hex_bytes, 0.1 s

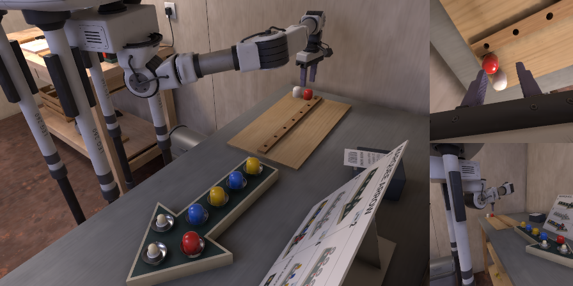R 326 499 1125, -1 100 -1, -76 -1 -65, 47. Base. Camera 597, -4 56 83, 100 7 0

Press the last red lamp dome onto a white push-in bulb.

7E77BA8668067FA7E5925800800800
